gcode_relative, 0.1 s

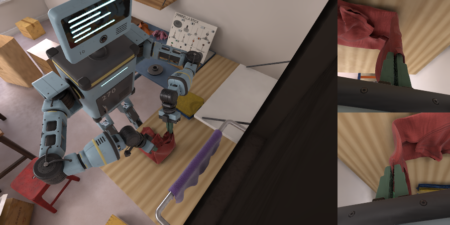R 459 -93 956, 25 36 -90, -97 7 -24, 5. L 454 41 954, 27 -34 -90, 96 14 24, 3. Base. Camera 809 -341 1854, -40 43 -81, 77 64 -4

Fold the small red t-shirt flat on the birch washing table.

T1 G91 G1 X0.2 Y0.5 Z0.8 A0.0 B0.0 C0.0 S0.0
T2 G91 G1 X0.0 Y0.0 Z0.0 A0.0 B0.0 C0.0 S0.0
